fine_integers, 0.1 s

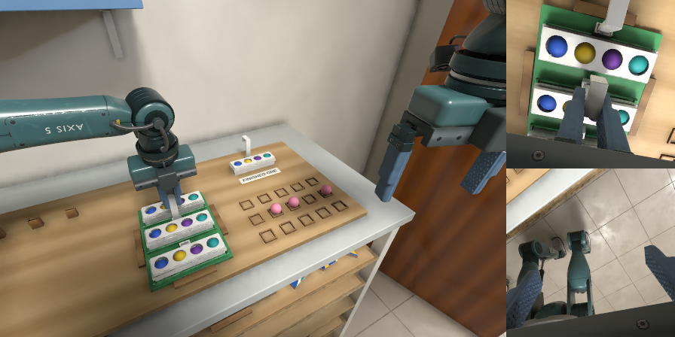R 322 -258 256, 0 0 -100, 0 -100 0, 110. L 513 116 95, 11 4 -99, 34 -94 0, 13. Base. Camera 114 -11 451, 81 -10 -58, -12 -99 0
32150,-25847,25604,-31410,-2,-41,11000,51283,11555,9539,-30694,-5379,-1739,1333,0,0,0

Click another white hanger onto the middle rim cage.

32351,-25813,25580,-31412,-2,-4,11000,51308,11663,7441,-30756,-5392,-1558,834,4,-2,-1
